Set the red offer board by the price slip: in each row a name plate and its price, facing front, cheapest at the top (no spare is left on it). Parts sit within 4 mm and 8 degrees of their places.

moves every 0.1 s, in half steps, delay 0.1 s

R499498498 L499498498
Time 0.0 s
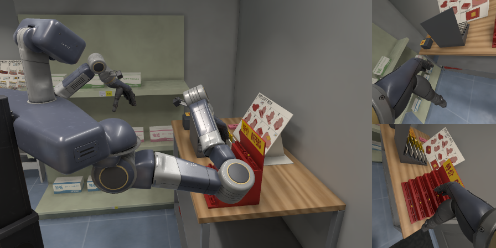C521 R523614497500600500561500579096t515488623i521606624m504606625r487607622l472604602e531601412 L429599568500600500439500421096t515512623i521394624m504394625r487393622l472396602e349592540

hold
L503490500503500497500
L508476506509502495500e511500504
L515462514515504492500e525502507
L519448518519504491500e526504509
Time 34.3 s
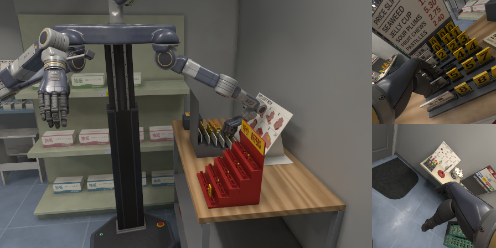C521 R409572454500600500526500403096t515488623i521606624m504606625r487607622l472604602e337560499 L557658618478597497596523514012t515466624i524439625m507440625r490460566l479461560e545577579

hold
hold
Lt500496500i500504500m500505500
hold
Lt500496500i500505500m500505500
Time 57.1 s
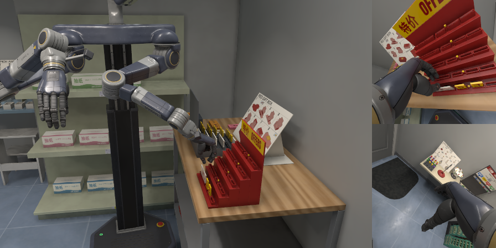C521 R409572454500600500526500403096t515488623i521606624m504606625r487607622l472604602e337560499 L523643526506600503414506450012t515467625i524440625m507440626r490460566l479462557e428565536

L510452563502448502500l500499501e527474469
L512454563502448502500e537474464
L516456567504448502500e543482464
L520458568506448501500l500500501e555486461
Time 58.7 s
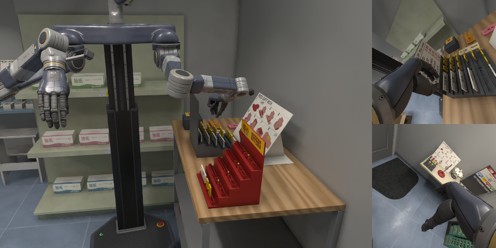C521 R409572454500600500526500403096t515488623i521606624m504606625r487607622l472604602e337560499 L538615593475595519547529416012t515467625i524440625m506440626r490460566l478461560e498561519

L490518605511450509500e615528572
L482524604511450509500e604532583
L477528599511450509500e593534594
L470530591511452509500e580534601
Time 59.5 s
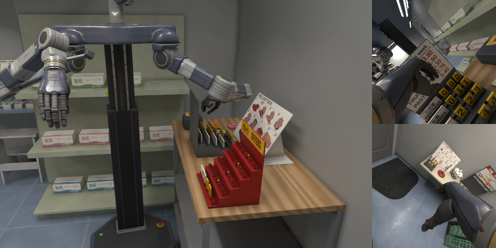C521 R409572454500600500526500403096t515488623i521606624m504606625r487607622l472604602e337560499 L526626636449586504584551481012t515467625i524440625m506440626r490460566l478461560e541577565

L453536555509460509500e518524605
L462534544507468507500e506520590
L471530531505476506500e501516572
L482526518502486504500
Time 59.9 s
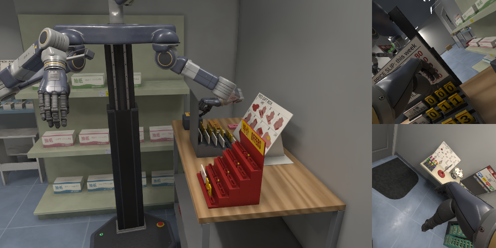C521 R409572454500600500526500403096t515488623i521606624m504606625r487607622l472604602e337560499 L518633645443582495582557505012t515467625i524440625m506440626r490460566l478461560e543580581

L491522507500494502500
L498512502
hold
L498500502
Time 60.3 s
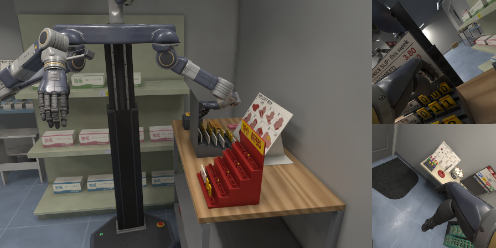C521 R409572454500600500526500403096t515488623i521606624m504606625r487607622l472604602e337560499 L516638647441581491580559512012t515467625i524440625m506440626r490460566l478461560e542583588

hold
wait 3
L496500500
hold
L496500500
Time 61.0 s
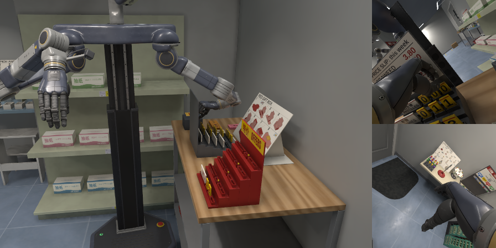C521 R409572454500600500526500403096t515488623i521606624m504606625r487607622l472604602e337560499 L515638647442581491580559511012t515467625i524440625m506440626r490460566l478461560e542583588

hold
hold
L496512502
L492526503500500498500
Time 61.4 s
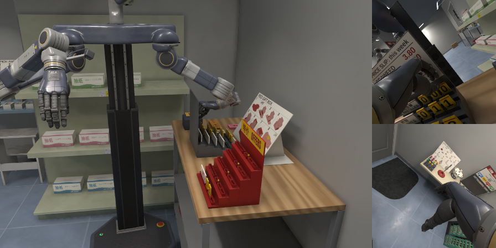C521 R409572454500600500526500403096t515488623i521606624m504606625r487607622l472604602e337560499 L515638647442581491580559511012t515467625i524440625m506440626r490460566l478461560e542583588

L494528503
L498522502i500499500
L498516502501500492500m501498500
L500510502503500486500e507488489
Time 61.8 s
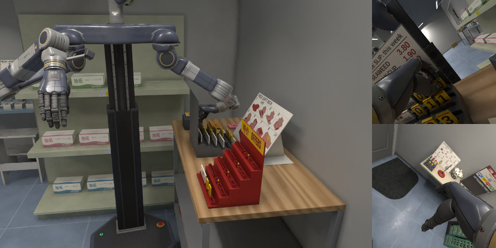C521 R409572454500600500526500403096t515488623i521606624m504606625r487607622l472604602e337560499 L515644647443581491581558511012t515467625i524440625m506440625r490460566l478461560e541585590

L502504502503500490500
L500502502
L498500502500500498500
hold
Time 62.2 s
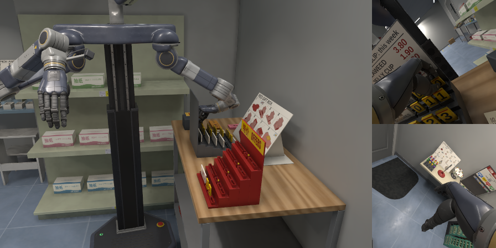C521 R409572454500600500526500403096t515488623i521606624m504606625r487607622l472604602e337560499 L515645648448585493584553512013t515467625i524439625m507439625r490460566l478461560e542584589

Lm499500500
Lt500495500i500503500m499504500
Lt500494500i500504500m500505500
Lt500494500i500504500m500505500
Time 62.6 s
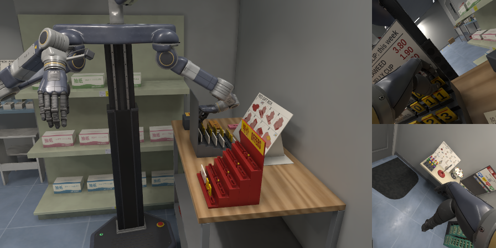C521 R409572454500600500526500403096t515488623i521606624m504606625r487607622l472604602e337560499 L515645648448585492584553512009t515465625i524440625m506441625r490460566l478461560e542583588

Lt500494500i499500500m500500499
Lt500498499i500501500m500501499
Lt500495498i499503499m500504499r500500499l501500499
Lt501492496i499506498m500507498r500500497l501500497
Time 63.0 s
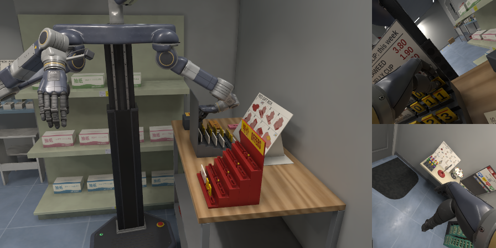C521 R409572454500600500526500403096t515488623i521606624m504606625r487607622l472604602e337560499 L515645648448585493584553512004t515460625i524441626m506441625r490460566l478461560e542583588

Lt501490496i499507498m499507497
Li499506498r500500497l501500497
Lr500500497
Lr500500497l500500498
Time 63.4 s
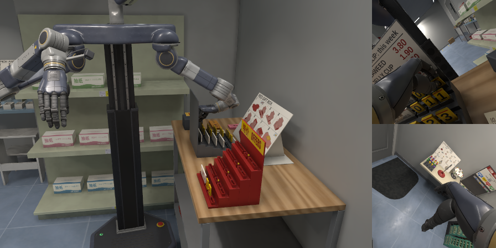C521 R409572454500600500526500403096t515488623i521606624m504606625r487607622l472604602e337560499 L515645648448585493584553512002t515459624i524443625m506443625r490460562l479461556e542583588

L496500500r500500497l500500498
L492500501
Lr500499497l500499498
L496498500
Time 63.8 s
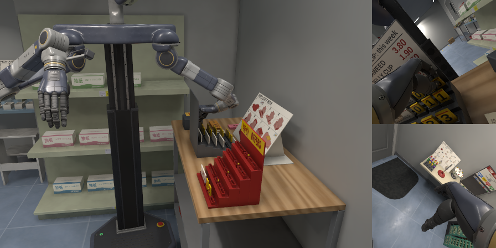C521 R409572454500600500526500403096t515488623i521606624m504606625r487607622l472604602e337560499 L515645648448585493584552512002t515460624i523443625m506443625r490460559l479461554e542584588

L500484500
L506466501r500499499l500499499
L516448499500506500500
L525440492498516498500e512472453
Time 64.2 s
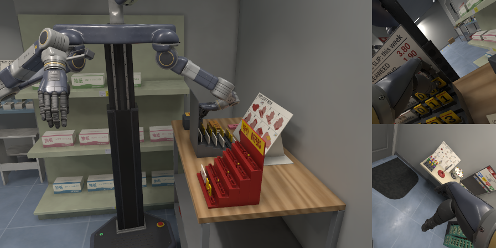C521 R409572454500600500526500403096t515488623i521606624m504606625r487607622l472604602e337560499 L516640647448585493584552512001t515460624i523444625m506444625r490459557l478459552e542582587

L528438479497530494500r499499499l500499499e505470419
L527442463497542494500e488476391
L527450445497548494500e468482372
L526460431495552494500e449484366
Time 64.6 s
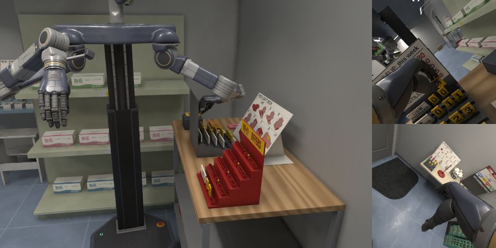C521 R409572454500600500526500403096t515488623i521606624m504606625r487607622l472604602e337560499 L522628642451587504587549489001t515460624i523444625m506444625r490458556l478458551e543577570

L521472420491554495500e429486366
L520482408492552497500e412486374
L519492400492552499500e397486385
L516498396492552499500e386482398
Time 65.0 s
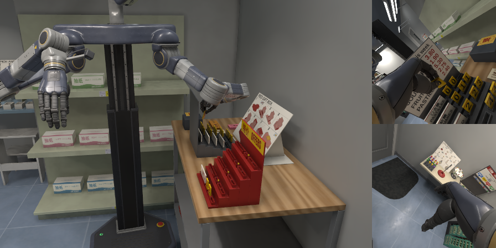C521 R409572454500600500526500403096t515488623i521606624m504606625r487607622l472604602e337560499 L528622620460590519574544449001t515460624i523444625m506444625r490458556l478458551e522573536

L514502392492552499500e380480415
L510504391492552501500e377482433
L508506391492550501500t500490497m500504499r500499499e379482449
L506506393492550501500e380482463
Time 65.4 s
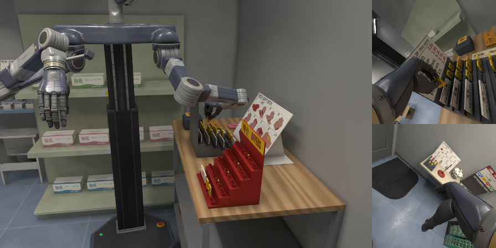C521 R409572454500600500526500403096t515488623i521606624m504606625r487607622l472604602e337560499 L531623599469591527552540425001t515460624i523444625m506444625r490458556l478458551e502570523

L504506393494552501500e379482475
L500508392494552501500e384482487
L496508392494552499500e391486498
L494508392494552499500e398490507
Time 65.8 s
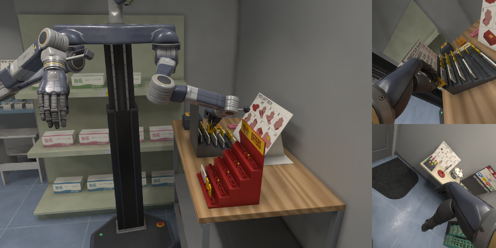C521 R409572454500600500526500403096t515488623i521606624m504606625r487607622l472604602e337560499 L532625576481592533519537409001t515460624i523444625m506444625r490457556l478458551e476566517

L492510394494554497500e405490515
L490510396492554497500e413492520
L488510397492552497500e426496523
L488512395492552497500e434500526
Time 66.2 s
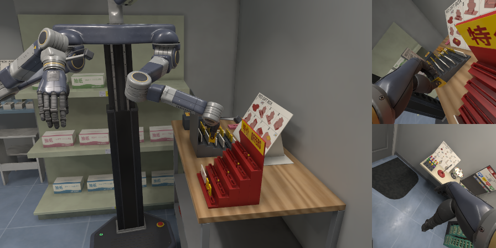C521 R409572454500600500526500403096t515488623i521606624m504606625r487607622l472604602e337560499 L531627552497594533481532407001t515460624i523444625m506444625r490457556l478458551e455564520

L488514395492554497500e442504527
L489516399491552495500e450508527
L489518399489552495500e458510526
L491520398490552497500e468512523
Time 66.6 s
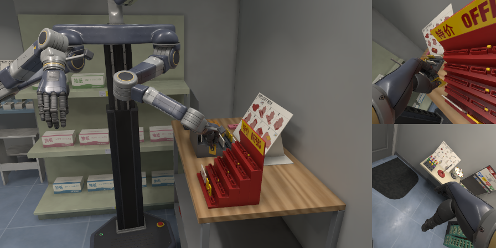C521 R409572454500600500526500403096t515488623i521606624m504606625r487607622l472604602e337560499 L528631525514596525443528423001t515460624i523444625m506444625r490457556l478458551e439565527

L491524400490552497500e478516520
L493528402490552499500e482518520
L493534408490554501500e489520515
L494540416492552503500e495522513
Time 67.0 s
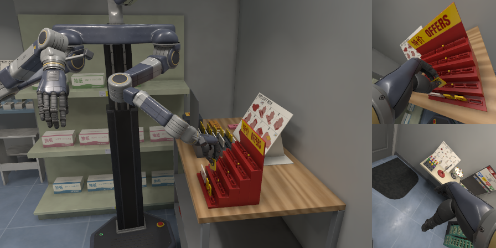C521 R409572454500600500526500403096t515488623i521606624m504606625r487607622l472604602e337560499 L527636505521597513420525445001t515460624i523444625m506444625r490457556l478458551e436568531

L496546434494550505500e499526512
L498552454498546504500e503526510
L498556474502536504500e507526507
L501552488504526504500e511526505
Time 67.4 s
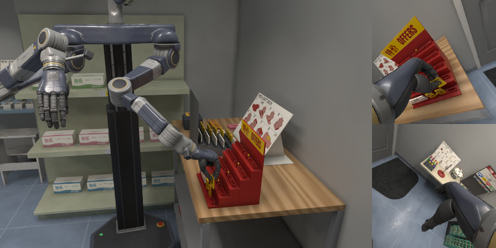C521 R409572454500600500526500403096t515488623i521606624m504606625r487607622l472604602e337560499 L525648491521598503405521479001t515460624i523444625m506444625r490457556l478458551e435574534

L502538498502514502500e512522503
L502524502
L502514504
hold
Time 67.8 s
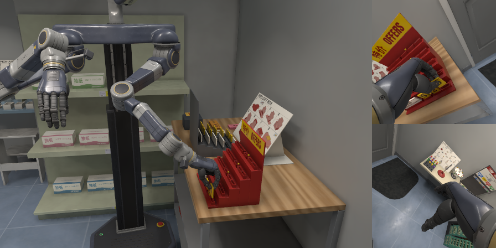C521 R409572454500600500526500403096t515488623i521606624m504606625r487607622l472604602e337560499 L525655490520598503403521485001t515460624i523444625m506444625r490457556l478458551e437578535

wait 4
L502498504
hold
hold
L502500502
hold
hold
L502504502500502504500
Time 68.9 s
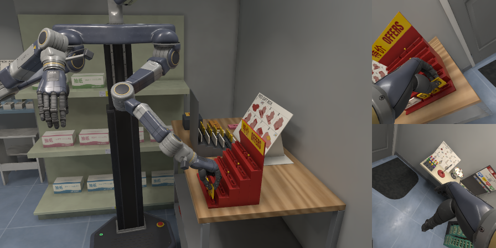C521 R409572454500600500526500403096t515488623i521606624m504606625r487607622l472604602e337560499 L526655490520598503403521485001t515460624i523444625m506444625r490457556l478458551e437578535

L504510502501504506500
L504516502
L502520502
L500520502
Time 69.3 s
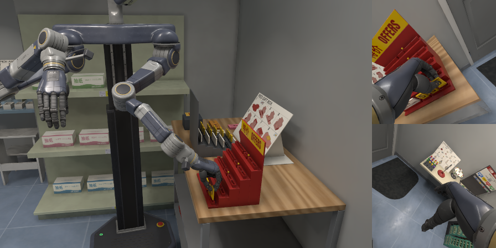C521 R409572454500600500526500403096t515488623i521606624m504606625r487607622l472604602e337560499 L526657490518598503403518487001t515460624i523444625m506444625r490457556l478458551e438578534

L500520502
hold
L502504504
hold
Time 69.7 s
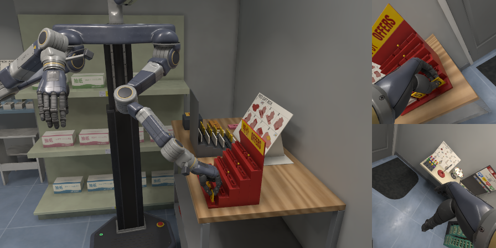C521 R409572454500600500526500403096t515488623i521606624m504606625r487607622l472604602e337560499 L526661490518598503403518487001t515460624i523444625m506444625r490457556l478458551e440581535

L500500502
hold
hold
Lt499493498i500503499m500503499
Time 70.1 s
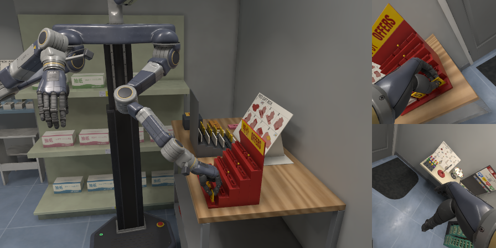C521 R409572454500600500526500403096t515488623i521606624m504606625r487607622l472604602e337560499 L526661490518598503403518487001t515460624i523444625m506444625r490457556l478458551e440581535

L500498502t500498499i500501499m500501499
Lt500501500i500499500m500499500
L500496502t500502500i500498500m500498500
Lt500503500i500496500m500497500
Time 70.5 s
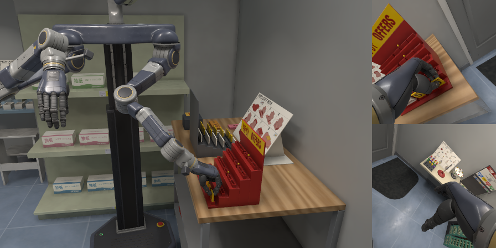C521 R409572454500600500526500403096t515488623i521606624m504606625r487607622l472604602e337560499 L526661490518598503403518487004t515462624i524443625m506443625r490457556l478458551e439581535

L500494504t500503500m500497500
L501480508500498500500t500504500i500498500r500502502l500501502e495484492
L501464512500492500500i500500501r500501504l500501503e491474489
L502456522500480500500r500503505l501502506e493472489
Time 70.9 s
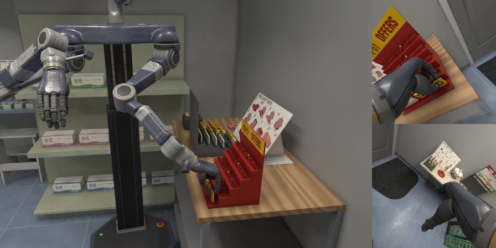C521 R409572454500600500526500403096t515488623i521606624m504606625r487607622l472604602e337560499 L526658491518598503403518485011t515465624i524439625m506440625r490458557l478459552e439579534

L504454538498468502500r500501506l501501504e497470486
L507450550498456502500l500500503e503468484
L510450559498450502500r500499503l500500502e508468479
L510452565498446502500r500500502e514468477
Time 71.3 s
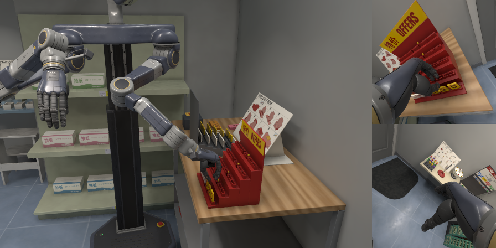C521 R409572454500600500526500403096t515488623i521606624m504606625r487607622l472604602e337560499 L527646501515599507412517456012t515466624i524440626m506440625r490460564l478460557e437570531

L510454569500444502500r500500502e520470476
L511458573500444500500i500499500l501500501e522474478
L513466577500446500500r500500501e528480477
L512474583500446502500e532482477
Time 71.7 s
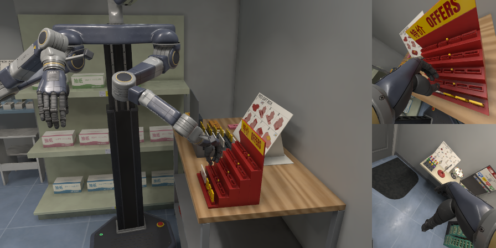C521 R409572454500600500526500403096t515488623i521606624m504606625r487607622l472604602e337560499 L528638514511599511434516427012t515466624i524440626m506440625r490460565l479460559e440565527

L512478587502446502500l500501501e536484477
L512484591502444502500e544488476
L515486595500444502500e550490475
L515490597500446502500e556494477
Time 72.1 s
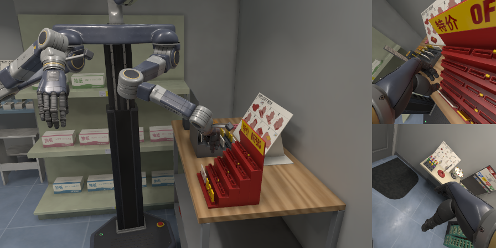C521 R409572454500600500526500403096t515488623i521606624m504606625r487607622l472604602e337560499 L531634533504599515469516406012t515466624i524439626m506440625r490460566l479461560e447562522

L513490595500446502500e564496478
L513490593500446502500e572496479
L510492591500446502500e581498482
L510492587500444500500e585496486
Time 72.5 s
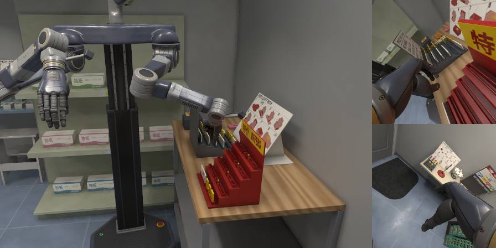C521 R409572454500600500526500403096t515488623i521606624m504606625r487607622l472604602e337560499 L533632554497599515509515402012t515466624i524439626m506440625r490460566l479461560e460560517

L512490583500444500500e592498491
L511492575500446502500e594500497
L508494570500446502500e597502505
L508496566500446502500e600502513
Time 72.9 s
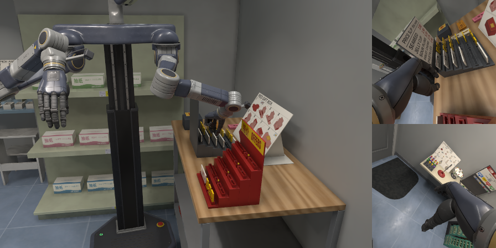C521 R409572454500600500526500403096t515488623i521606624m504606625r487607622l472604602e337560499 L535630571490599512549515414012t515466624i524439626m506440625r490460566l479461560e480560515

L510500563500446502500e603506523
L510504561502446502500e601506531
L508508562502446502500e598508539
L506516560502446502500e595510547
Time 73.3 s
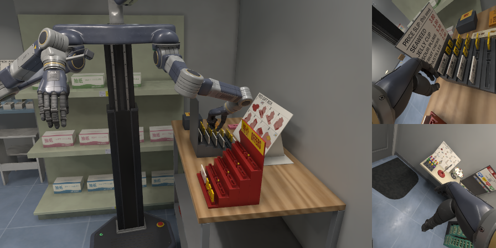C521 R409572454500600500526500403096t515488623i521606624m504606625r487607622l472604602e337560499 L537630584485599508579517441012t515466624i524439626m506440625r490460566l479461560e503560520

L506520560502446502500e592516558
L504524562502446504500e589518568
L504526562502446504500e583518577
L505530558502450502500e571514576
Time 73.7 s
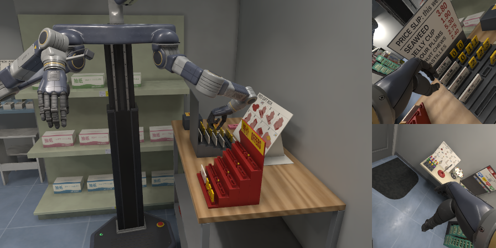C521 R409572454500600500526500403096t515488623i521606624m504606625r487607622l472604602e337560499 L538635597480598502596520479012t515466624i524439626m506440625r490460566l479461560e523564533

L503530552502456502500
L502528540502466502500
L501526530502474502500
L500522518500484500500
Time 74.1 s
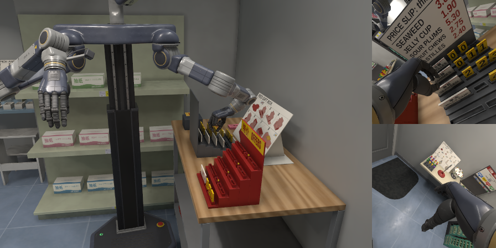C521 R409572454500600500526500403096t515488623i521606624m504606625r487607622l472604602e337560499 L539642606478598498597522509012t515466624i524439626m506440625r490460566l479461560e537568549

L499518508500494500500
L498512504
hold
L498500500
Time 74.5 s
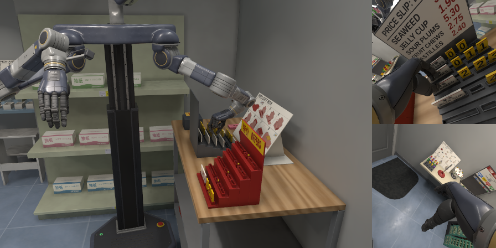C521 R409572454500600500526500403096t515488623i521606624m504606625r487607622l472604602e337560499 L539645608477597497596523514012t515466624i524439626m506440625r490460566l479461560e539570554

hold
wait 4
L496500500
hold
hold
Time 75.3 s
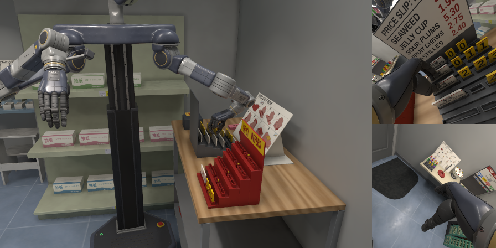C521 R409572454500600500526500403096t515488623i521606624m504606625r487607622l472604602e337560499 L539645608478597497596523514012t515466624i524439626m506440625r490460566l479461560e539570554

hold
L498510502
L498522502e503506508
L498528502
L498526502
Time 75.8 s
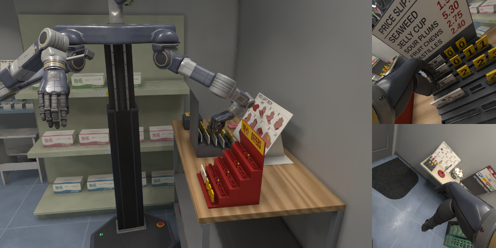C521 R409572454500600500526500403096t515488623i521606624m504606625r487607622l472604602e337560499 L539648608478597497596523514012t515466624i524439626m506440625r490460566l479461560e539571555

L498516502
hold
L498500500
hold
Lt500496500i500505500m500504500
Lt500495500i500506500m500505500
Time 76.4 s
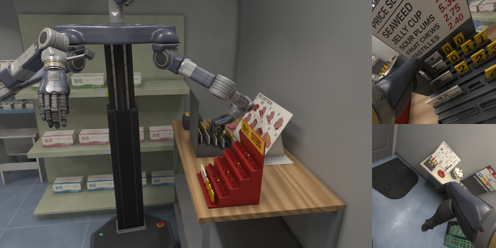C521 R409572454500600500526500403096t515488623i521606624m504606625r487607622l472604602e337560499 L539652608478597497596523514012t515466624i524439626m506440625r490460566l479461560e539573556

Lt500495500i500506500m500505500
Lt500495500i500506500m500505500
Lt501500500i500503500m500503500
Lt501495498i499503498m500502498
